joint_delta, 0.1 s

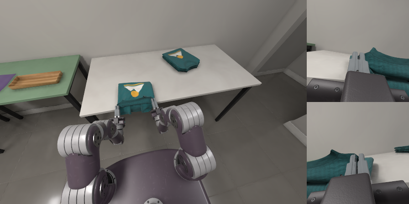R joints -6 48 85 43 -1 -113 0, 521 -136 856, 89 11 45, 12 -99 0, 6. L joints -8 49 84 44 0 -114 0, 515 130 854, 88 -11 45, -13 -99 0, 3. Torso joints 631. Base. Camera 16 -17 1500, 60 -14 -79, -23 -97 0

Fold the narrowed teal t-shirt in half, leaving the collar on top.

R497588493400502459498496 L499577524365499476496499 B500500500
